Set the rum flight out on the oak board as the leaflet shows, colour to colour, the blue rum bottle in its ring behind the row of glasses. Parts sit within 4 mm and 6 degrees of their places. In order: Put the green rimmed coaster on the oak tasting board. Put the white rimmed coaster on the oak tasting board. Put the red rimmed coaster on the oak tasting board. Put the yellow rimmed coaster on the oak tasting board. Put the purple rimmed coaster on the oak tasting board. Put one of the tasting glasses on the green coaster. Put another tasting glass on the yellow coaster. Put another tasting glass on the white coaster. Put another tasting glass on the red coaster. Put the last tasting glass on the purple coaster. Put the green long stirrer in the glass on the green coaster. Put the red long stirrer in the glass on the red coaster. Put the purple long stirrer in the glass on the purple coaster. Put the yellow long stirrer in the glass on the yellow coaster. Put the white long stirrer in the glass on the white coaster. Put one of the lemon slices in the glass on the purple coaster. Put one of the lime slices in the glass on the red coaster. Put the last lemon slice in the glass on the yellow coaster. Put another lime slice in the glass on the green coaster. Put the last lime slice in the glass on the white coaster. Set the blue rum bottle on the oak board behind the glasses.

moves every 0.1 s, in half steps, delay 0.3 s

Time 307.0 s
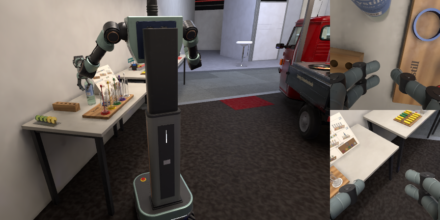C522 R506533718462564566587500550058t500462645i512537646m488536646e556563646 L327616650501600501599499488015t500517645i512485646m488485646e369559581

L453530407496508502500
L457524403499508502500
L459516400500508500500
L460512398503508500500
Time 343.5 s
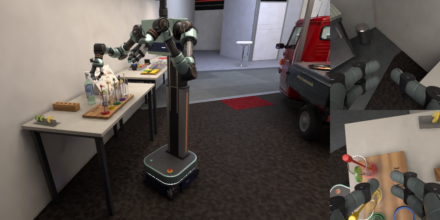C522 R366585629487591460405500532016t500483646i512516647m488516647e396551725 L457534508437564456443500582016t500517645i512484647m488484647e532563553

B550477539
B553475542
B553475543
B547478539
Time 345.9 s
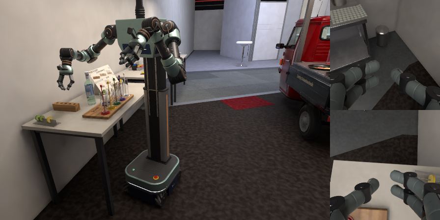C522 R328590576495591458401500512016t500483646i512516647m488516647e342547679 L453534479450564442425500566016t500517645i512484647m488484647e516563541

R420562518500514500500
R424566516499512502500
R428572517500512503500
R435576515500510503500
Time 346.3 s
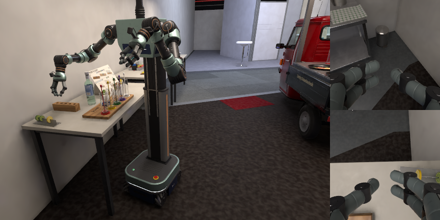C522 R310603580491591459403501522016t500483646i512516647m488516647e344550678 L453534479450564442425500566016t500517645i512484647m488484647e516563541

R442576513499508502500
R450574512
R463562509502504501500
R478548506
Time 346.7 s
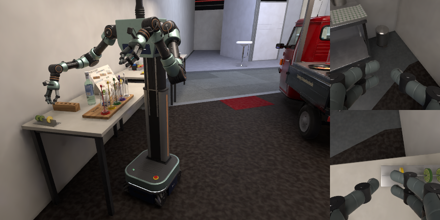C522 R294619583488591459405501530016t500483646i512516647m488516647e348558670 L453534479450564442425500566016t500517645i512484647m488484647e516563541

R490530503
R498514503
hold
hold
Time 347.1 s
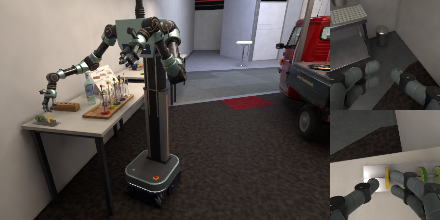C522 R287632584487591460405501532016t500483646i512516647m488516647e350562663 L453534479450564442425500566016t500517645i512484647m488484647e516563541

hold
hold
hold
R501496498
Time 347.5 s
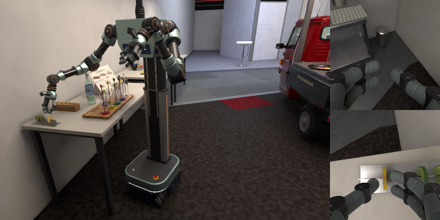C522 R286633585486591460405500532016t500483646i512516647m488516647e350562663 L453534479450564442425500566016t500517645i512484647m488484647e516563541

hold
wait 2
R503510502
R502522504
R502534504
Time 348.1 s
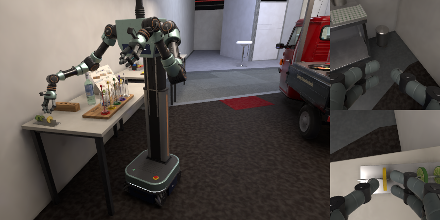C522 R286633584486591460405500532016t500483646i512516647m488516647e350563662 L453534479450564442425500566016t500517645i512484647m488484647e516563541

R502536501
R503530500
R502520501
R503510502
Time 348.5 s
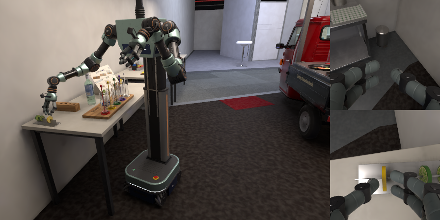C522 R286639585487591460405500532016t500483646i512516647m488516647e351565659 L453534479450564442425500566016t500517645i512484647m488484647e516563541

R503502502
hold
Rt500505500i500494500m500495500
Rt500506500m500494500
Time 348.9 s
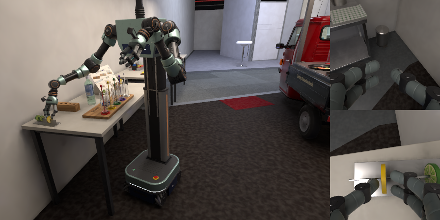C522 R286643584487591460405500532016t500483646i512516647m488516647e352565657 L453534479450564442425500566016t500517645i512484647m488484647e516563541

Rt500506500i500493500
Rt500506499i500493499m500494499
Rt500506499i500494499m500494499
Rt500502499i500498499m500499499
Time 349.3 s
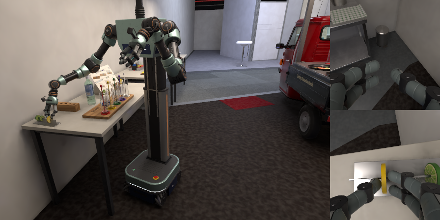C522 R286643585486591460405500532006t500488646i512510647m488511647e352565657 L453534479450564442425500566016t500517645i512484647m488484647e516563541

Rt500505498i500496498m500497499
Rt500507497i500495497m500496498
hold
Ri500495498m500495498
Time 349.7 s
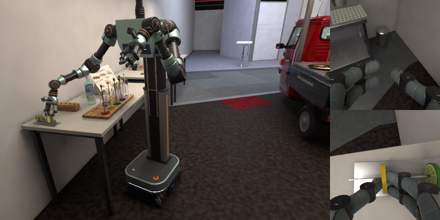C522 R286643585486591460405500532003t500489646i512509647m488510647e352565657 L453534479450564442425500566016t500517645i512484647m488484647e516563541

hold
hold
R502486501
R503472502
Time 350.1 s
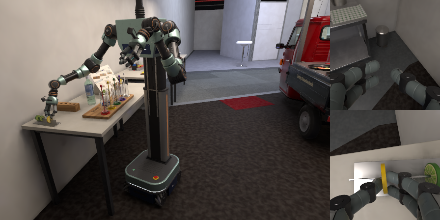C522 R286643585486591460405500532002t500490646i512508647m488509647e352565657 L453534479450564442425500566016t500517645i512484647m488484647e516563541

R503460502
R504450501
R509436495497500500500
R516426490
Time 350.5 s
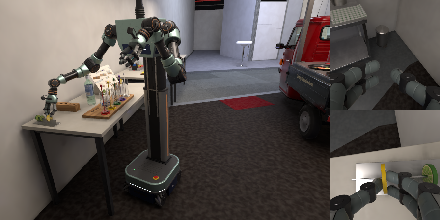C522 R286639585486591460405500532002t500490646i512508647m488509647e351564660 L453534479450564442425500566016t500517645i512484647m488484647e516563541

R526418480496500502500
R537414473493498502500
R542416469490498503500
R544420466490498503500
